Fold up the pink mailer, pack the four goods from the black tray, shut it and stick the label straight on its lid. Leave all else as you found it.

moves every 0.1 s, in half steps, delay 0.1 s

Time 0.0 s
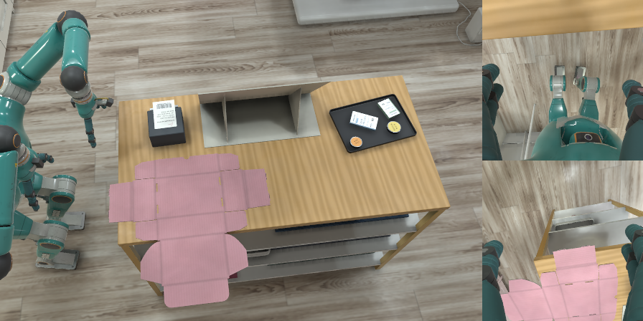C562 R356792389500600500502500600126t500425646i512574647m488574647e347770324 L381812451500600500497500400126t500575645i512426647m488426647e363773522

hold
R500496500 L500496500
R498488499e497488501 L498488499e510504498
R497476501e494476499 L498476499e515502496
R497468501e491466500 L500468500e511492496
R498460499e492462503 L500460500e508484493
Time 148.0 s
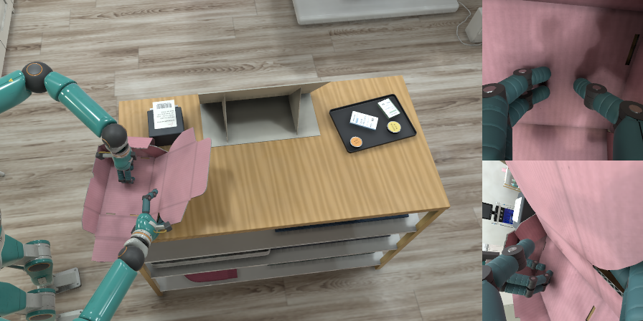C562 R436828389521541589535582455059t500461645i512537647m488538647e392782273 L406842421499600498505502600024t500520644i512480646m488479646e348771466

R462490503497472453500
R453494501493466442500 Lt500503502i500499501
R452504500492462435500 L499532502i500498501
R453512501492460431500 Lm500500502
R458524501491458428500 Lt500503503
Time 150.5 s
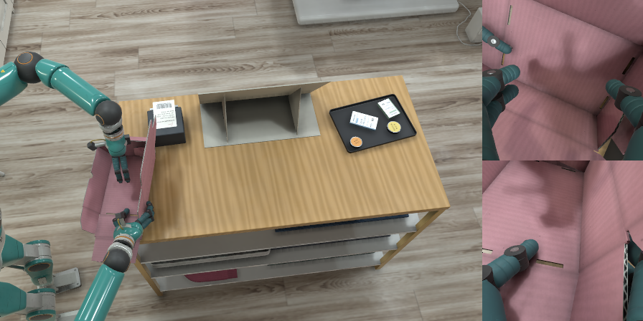C562 R415841387505550587597477507058t500465644i512544646m488537647e386797268 L404820417498597475472524593089t500553645i512448647m488445646e344766471

L465484554460442511500
L460494559460442511500t500497500
L459500558460442511500t500500499
L460498559458442510500t500503499
L459496556458442510500t500505500e390484536
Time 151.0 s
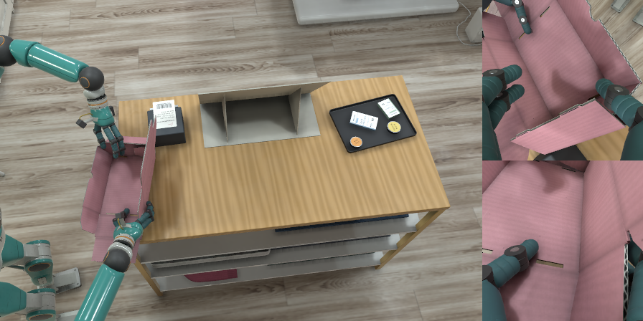C562 R415841387505550587597477507058t500465644i512544646m488537647e386797268 L394815431512581443428546551079t500545645i512449647m488450647e319766488

L460496555460442511500t500505500
L460498555460442511500
L461500553460444511500t500502500
Rt500496501 L469506541468452508500
L480516526473462506500
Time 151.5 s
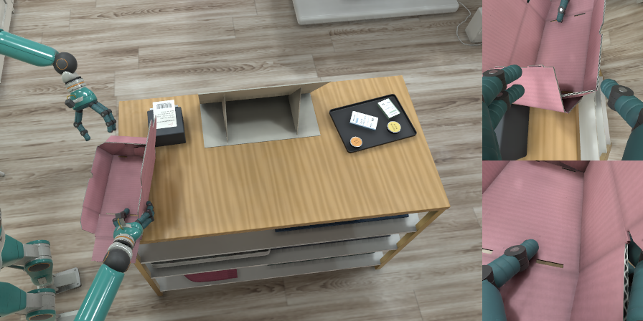C562 R415841387505550587597477507058t500465644i512544646m488537647e386797269 L384813445541560431412546488084t500551645i512449647m488450647e291760494

L485522519475466506500
L491528516480470506500e470506500
L497536507485476504500e477532503
L500542500485480504500e482546507
L503540499486480502500e480544504
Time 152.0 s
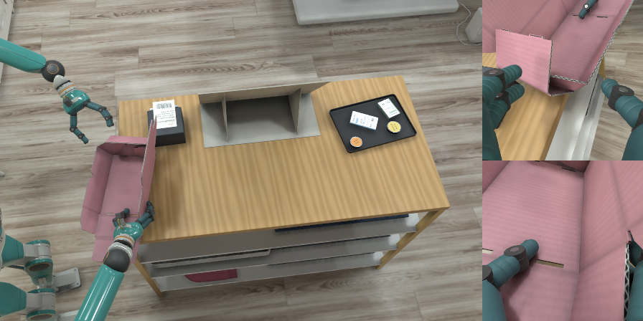C562 R415841387505550587597477507058t500465644i512544646m488537647e386797268 L381820449557549434418537456084t500551646i512449647m488450647e280759494

L501544498486480502500e484548502
Rt500497501 L503542499488480503500e487546501
L518544493489482504500e500554500
L536548483489486504500e516570498
R503528499 L550526487492496503500e532560497
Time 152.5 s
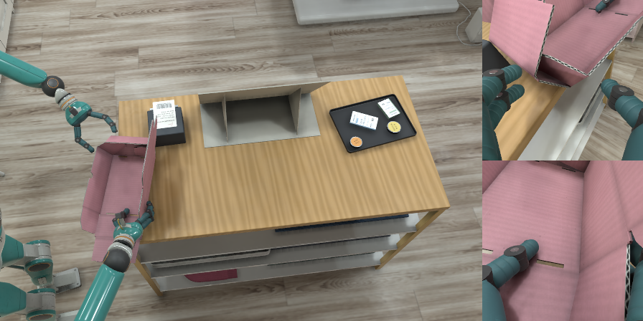C562 R415841387505550587597477507058t500465644i512545646m488537647e386797268 L383831448567543440426528438084t500551646i512449647m488450647e277773495

L550510492496506505500e543542497
L545500496499510506500e545530496
Rt500497502i500496500 L538498497500510504500e537526495
L524498500499506502500i500501499e521518496
Lt500498500
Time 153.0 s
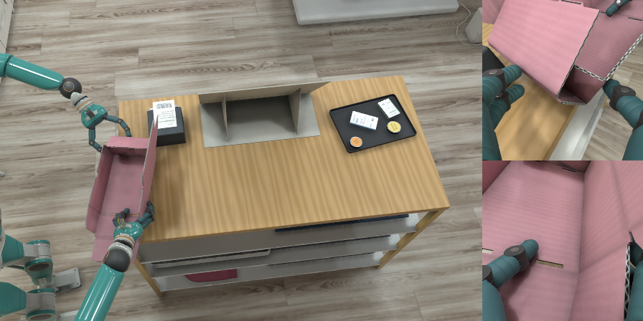C562 R415841387505549587597477507058t500465644i512545646m488537647e386797269 L394833445562544435422523442086t500553645i512449647m488450647e287785494

L504502500
Lt500497500i500501500
Ri500497500
hold
Rt500496501 L504502500t500497501
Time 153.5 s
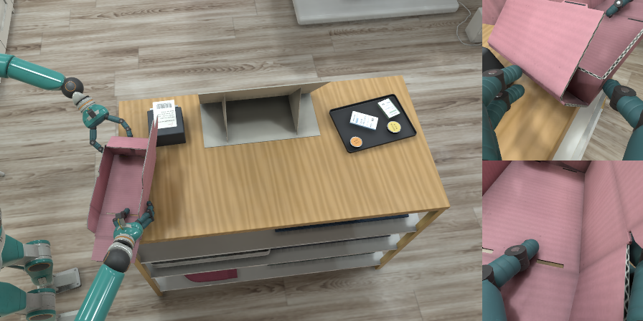C562 R415841387505549587597477507058t500466644i512545646m488537647e386797268 L395833445561544434422523442086t500552645i512450646m488450647e288786493

R500526500496500494500 L510500498499506497500t500496501
R500526500496500489500 L515498496502514496500
R500524500497502488500 L520494489517530497500i500501501
R503524499496502489500 L520488480535542500500
L516486474552540506500
